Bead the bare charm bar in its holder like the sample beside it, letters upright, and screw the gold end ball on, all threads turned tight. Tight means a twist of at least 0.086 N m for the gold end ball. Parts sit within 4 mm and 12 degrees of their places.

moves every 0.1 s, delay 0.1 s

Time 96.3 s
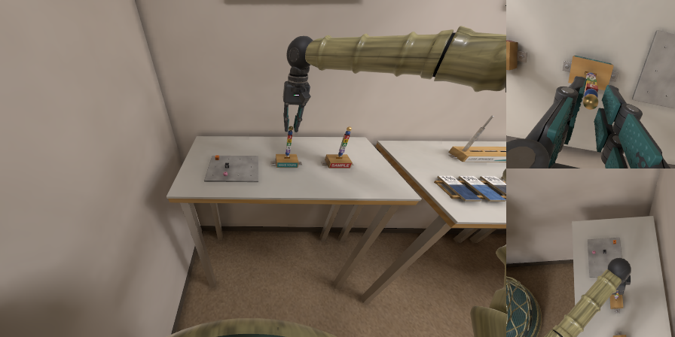C538 R538579416500600500400500503023e621517329

hold
R500500499500500500477
hold
hold
hold
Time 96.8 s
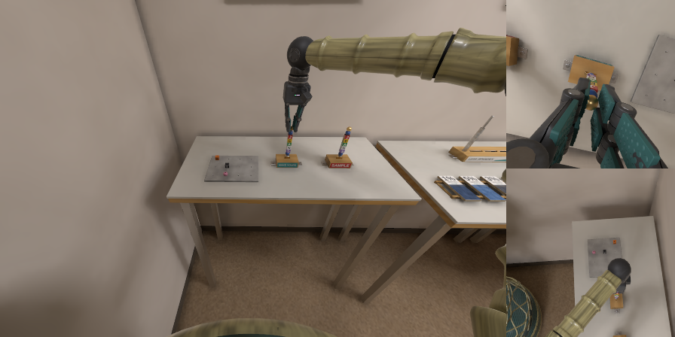C538 R538579416500600500400500502013e621517329

hold
hold
R499499500500522500500
R499500500500544500500e494487495
R499500500500553500500
R499500500500553500500e492484494
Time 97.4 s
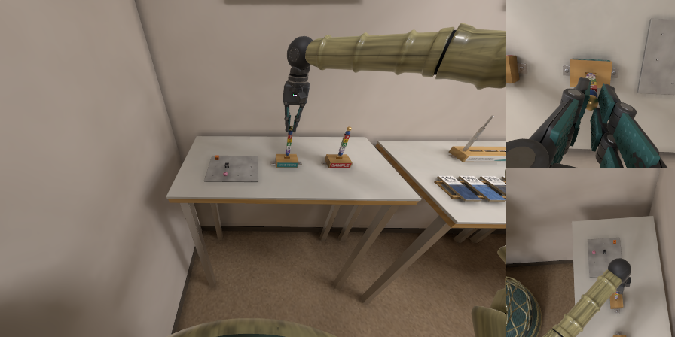C538 R538579416500600500406500534013e620514328

R499500500500553500500
R499500500500553500500e490483494
R500500500500554500500
R500500500500555500500e487481493
R499500500500556500500
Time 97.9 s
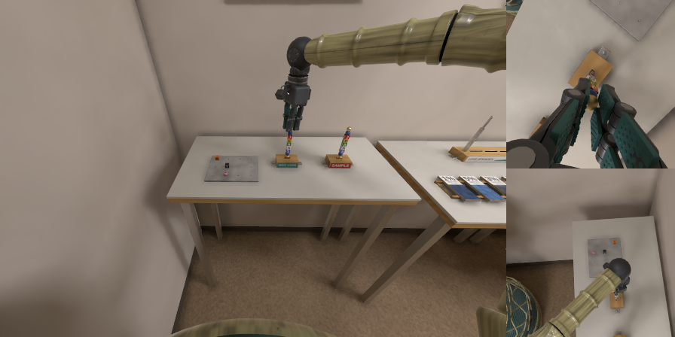C538 R538579416500600500488500599013e613502324

R499500499500555500500e484480493
R499500499500555500500
R500500500499556500500e481480492
R499501500499556500500
R499501500499556500500e476480492
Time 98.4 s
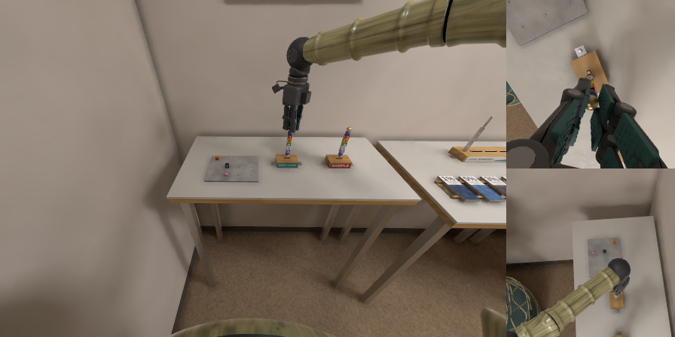C538 R538579416500600500573500569013e606494320

R499501500500556499500
R500501500500556499500e473481492
R499501500499555500500
R499501500499555500500
R500502500500556500500e465482491
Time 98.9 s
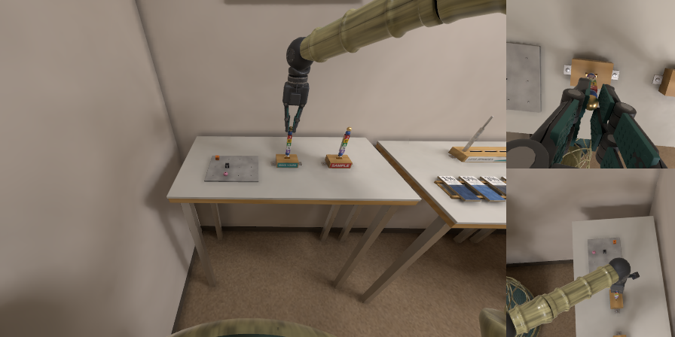C538 R538579416500600500596500471013e592483316

R499502500500556499500
R500502500500556499500e462486492
R499502500499555499500
R499502499499555500500
R499503500500556500500e458491493
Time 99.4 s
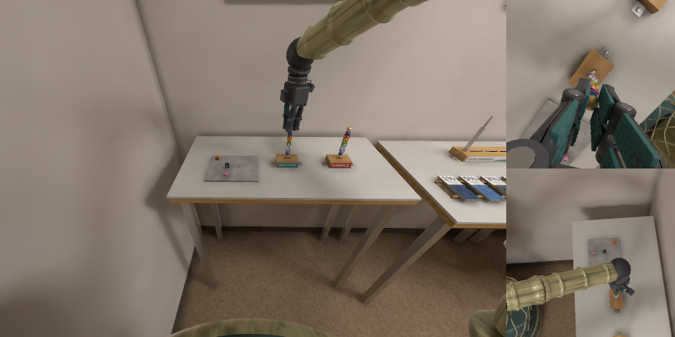C538 R538578416500600500513500401013e567473310

R499503500500556499500
R500503500499555499500e456496495
R499503500499547499500
R499503500500536499510
R499503499500522500500
